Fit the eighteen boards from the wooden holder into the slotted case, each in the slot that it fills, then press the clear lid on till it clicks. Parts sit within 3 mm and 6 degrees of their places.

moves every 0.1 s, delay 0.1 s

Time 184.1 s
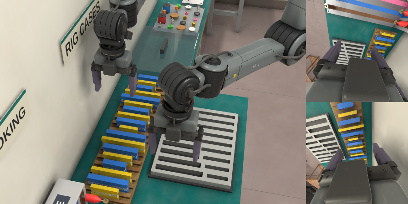C541 R478688476500600500403500523094e510625560 L518687413500600500403500523094e590641467

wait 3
Le503500495
hold
Le503500494
hold
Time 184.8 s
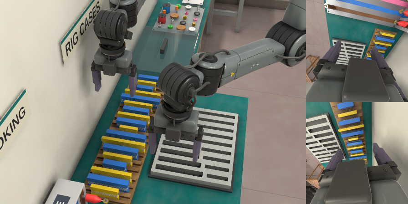C541 R478688476500600500403500523094e510625560 L518687413500600500403500523094e591641465

hold
hold
B499502498
B496510489
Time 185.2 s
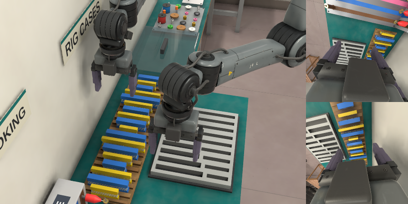C541 R478688476500600500403500523094e510625560 L518687413500600500403500523094e592641465

B491524475
B487537461
B483547451
B482552446
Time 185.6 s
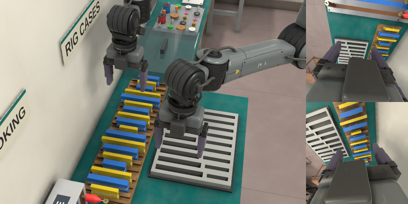C541 R491688486500600500406500534094e532625566 L524687419500600500406500534094e603641462

B482552446
B484545452
B488535463
B493521477
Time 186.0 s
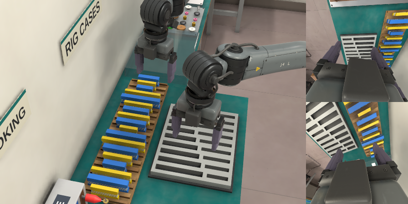C541 R511688497500600500412500547094e562625570 L533687426500600500412500547094e617641457

hold
hold
hold
hold
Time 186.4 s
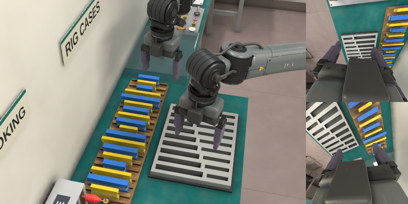C541 R511688497500600500412500548094e565625570 L533687426500600500412500548094e618641456

hold
hold
R492507484500508500460 L516500486
R484514468500515500460 L533500471
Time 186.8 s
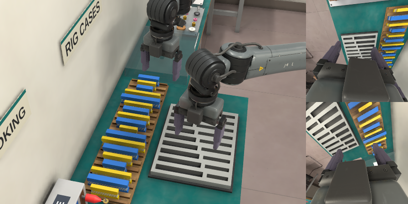C541 R510690495500600500415500552094e562627569 L536687425500600500412500548094e620641456

R480516460500518500460 L539500464
R480516462500518500500 L537500467
R480517463500518500500 L537501469
R481517462500518500460 L539500466
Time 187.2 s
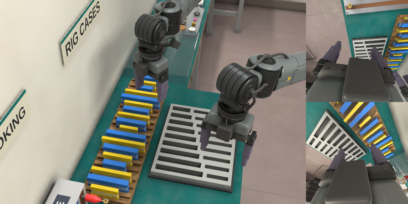C541 R501697478500600501432500574066e549638555 L552687409500600500412500548094e629643457

R482516462499518501460 L538500466
R481516463499518501465 L538500467
R480516463500518500500 L538500468
R481516463500518500500 L537500466
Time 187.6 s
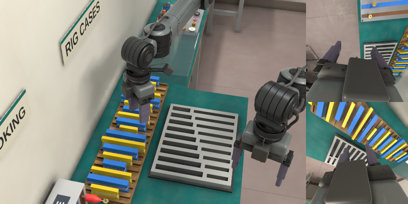C541 R493705462500600501455500590036e539643539 L569687394500600500412500548094e634644457

R481516463499518500500 L537500466
R481516463499518500500 L535500469e499500498
R481516463500518500500 L521500481e497500499
R480516462500518501500 L506500494e499500500
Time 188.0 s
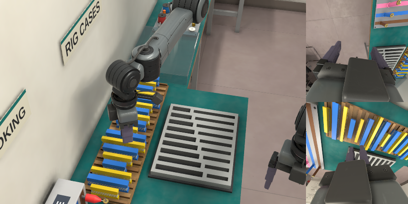C541 R485712445501600500482500598019e532644520 L583687382500600500413500548094e633643456

R480516463500518501500
R482516463500518500500
R481516463500518500500
R481516465500517501500
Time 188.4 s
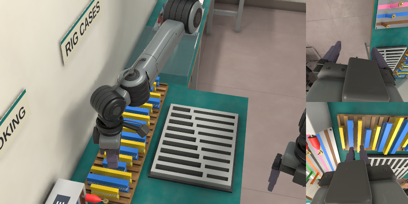C541 R476719429500600501510499600019e524639499 L583687382500600500412500548094e634643456

R486520474499513501500
R492522485499508500500
R498515495500504500500
hold
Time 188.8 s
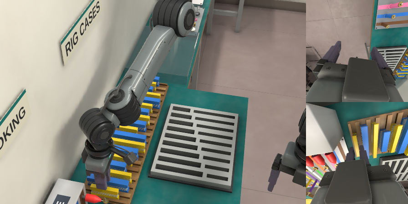C541 R471727421500600500524500597019e518633486 L583687382500600500412500548094e634643456

hold
hold
R500509500
R501517500
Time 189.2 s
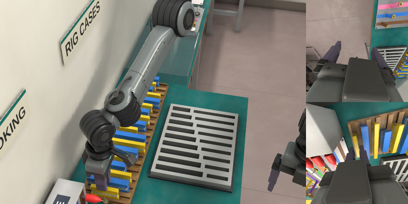C541 R472729421500600500524500597019e518632485 L583687382500600500412500548094e633643456

R500516500
R500511500
R500506500
hold
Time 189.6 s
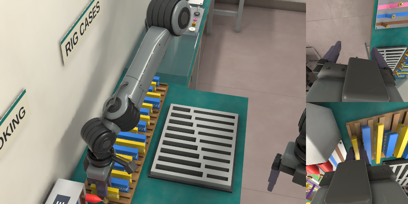C541 R472734421500600500524500597019e515630482 L583687382500600500412500548094e633643456

hold
R500500501500500500481
hold
R500500500
hold
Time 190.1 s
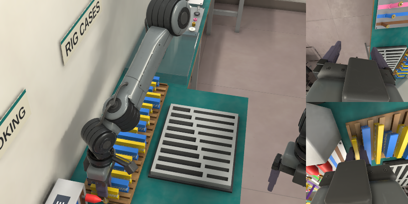C541 R472734421500600500524500597019e515630482 L583687382500600500412500548094e633643456

hold
hold
R500498500
R500490500
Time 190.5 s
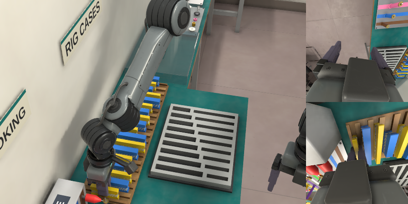C541 R472734421500600500524500597011e515630482 L583687382500600500412500548094e633643456

R501481500
R503475501
R508473503
R521480508
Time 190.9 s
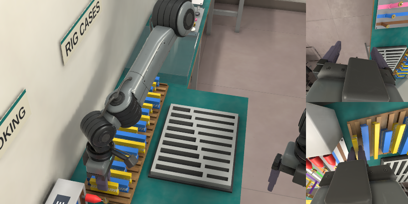C541 R472725421500600500524500597011e521635489 L583687382500600500412500548094e633643456

R535490513
R545497517
R549500518
R549501518
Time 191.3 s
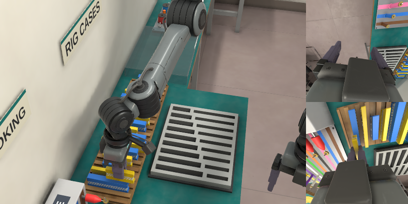C541 R488720427500600500524500597011e533641501 L583687382500600500412500548094e633643456

R549501519
R548501519
R548500519
R548500518e514502528
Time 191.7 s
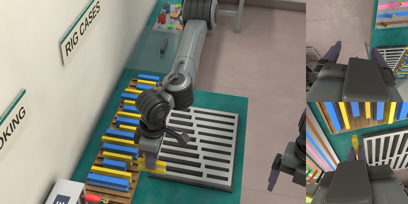C541 R510721435500600500524500597011e543643514 L583687382500600500412500548094e633643456

R548501518e512501527
R548501519500499500500
R549500518
R549500518
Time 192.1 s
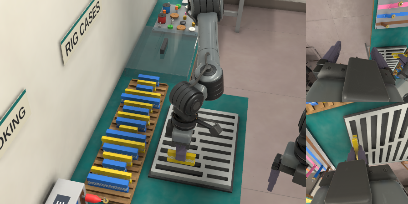C541 R531721443499600500523500597011e548643525 L583687382500600500412500548094e633643456

R547501518
R540506515
R532511512
R519516507e512497504
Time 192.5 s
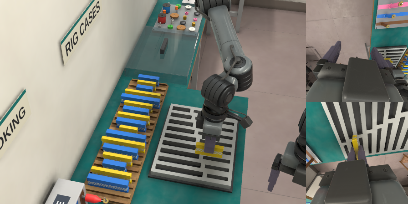C541 R550722450499600500523500597011e555641530 L583687382500600500412500548094e633643456

R508518503e504499502
R501512501500500499500e501500501
hold
hold
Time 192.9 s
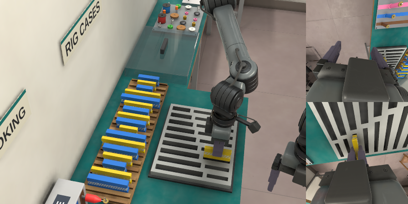C541 R554728451500600500523500597011e556641531 L583687382500600500412500548094e633643456

hold
R500502499
R500504499e497500500
R500507499e496501500
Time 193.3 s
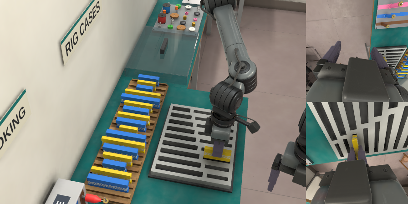C541 R554729451500600500523500597011e555641530 L583687382500600500412500548094e633643456

R499510500e498501499 L500500500
R500510500e499500499
R500508501500500500510e498500500
R500505500500500500507
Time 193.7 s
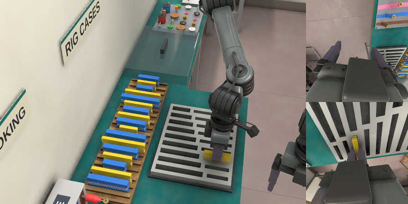C541 R554733451500600500523500597011e554641530 L583687382500600500412500548094e633643456

R500502500
hold
hold
hold
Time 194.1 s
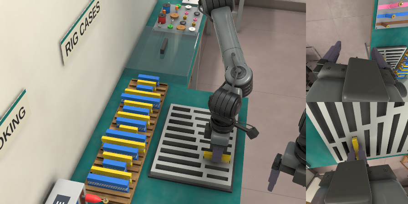C541 R554734451500600500523500597019e554642530 L583687382500600500412500548094e633643456

R500498500
R500489500
R498480500500500500506
R491475498
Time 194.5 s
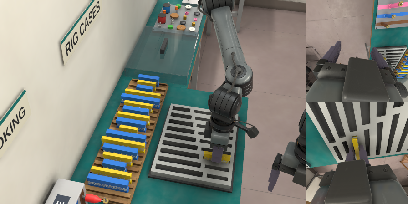C541 R554730451500600500523500597018e553642531 L583687382500600500412500548094e633643456

R481475494
R468484490
R458495487
R455500486
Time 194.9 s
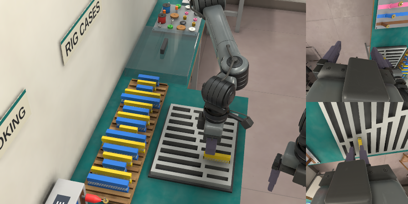C541 R543722448500600500523500597024e546643530 L583687382500600500412500548094e633643456

R454500486
R454500487
R454499487
R455499487
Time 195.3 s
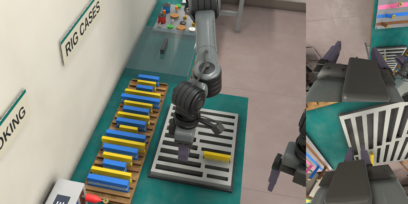C541 R523722442500600500523500597024e543644523 L583687382500600500412500548094e634643456

R454500486
R455500486
R455499486
R454500487
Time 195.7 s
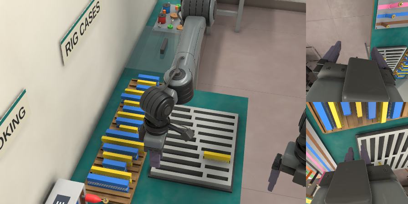C541 R503722436501600500523500597024e537643513 L583687382500600500412500548094e634643456

R454500487
R454499487
R456501487
R464510489
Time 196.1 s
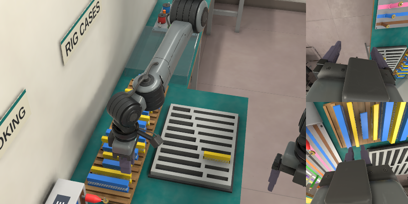C541 R483722431501600500523500597024e527640501 L583687382500600500412500548094e634643456

R475517493
R488513497
hold
hold
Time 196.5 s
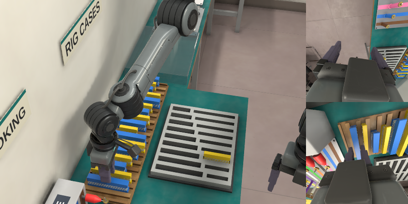C541 R474727428501600500523499597024e522638495 L583687382500600500412500548094e634643456

hold
R500508500
R500516500
R501516500
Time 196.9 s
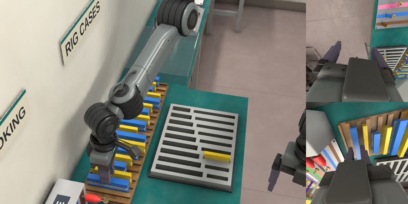C541 R474730428500600500523500597024e521637494 L583687382500600500412500548094e633643456

R501512500
R500506500
hold
hold
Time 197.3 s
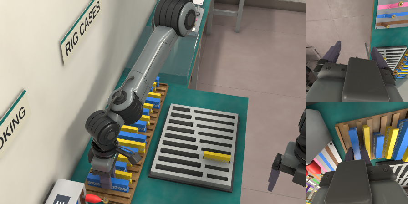C541 R474734428500600500523500597024e520636492 L583687382500600500412500548094e633643456

R500500500500500500476
hold
R500500500
hold
R500498501
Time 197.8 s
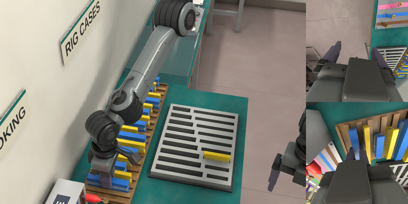C541 R474734428500600500523500597017e520636492 L583687382500600500412500548094e633643456

R500490500
R501481500
R503475501
R507473504
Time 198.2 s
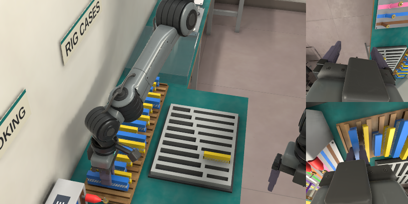C541 R474728428500600500523500597017e523638496 L583687382500600500412500548094e633643456

R519480511
R531489518
R540497523
R541500523
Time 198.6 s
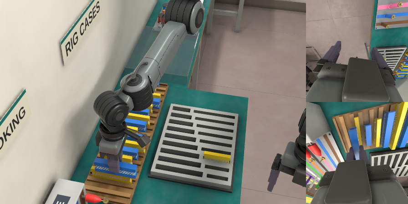C541 R484720434500600500523500597017e532642508 L583687382500600500412500548094e633643456

R541501523
R540500523e517504536
R541500524
R540501524
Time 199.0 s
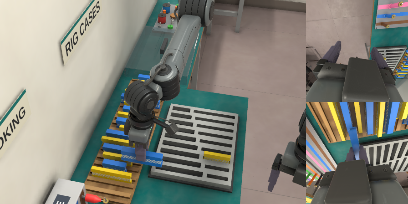C541 R502720444500600500523500597017e540644524 L583687382500600500412500548094e633643456

R541501523
R540501522
R535505520
R528511517
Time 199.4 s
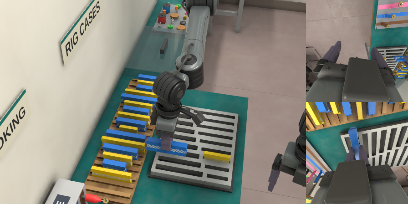C541 R520721454500600500523500597017e545643536 L583687382500600500412500548094e633643456

R518516510
R508518504
R501512500
R500504500
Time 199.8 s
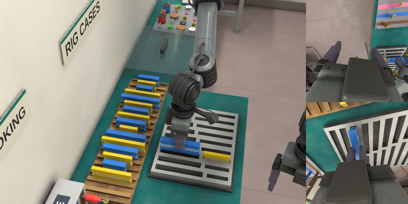C541 R527728458500600500523500597017e550642537 L583687382500600500412500548094e633643456

hold
hold
hold
hold
R499500499
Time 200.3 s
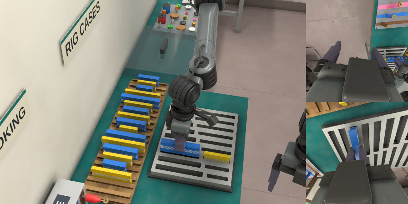C541 R527728458500600500523500597017e550642537 L583687382500600500412500548094e633643456

R498500499
hold
hold
hold
R501500500
